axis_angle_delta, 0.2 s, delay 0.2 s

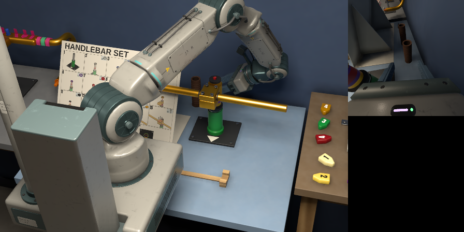R 584 -116 884, 8 84 -54, 100 -9 0, 64. Base. Camera -732 -462 1860, 73 28 -63, 32 -95 -6

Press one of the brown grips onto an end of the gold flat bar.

position: 1.4 4.4 -2.6; rotation: 0.74 -0.15 -0.66 3.5
base: 0.0 0.0 0.0
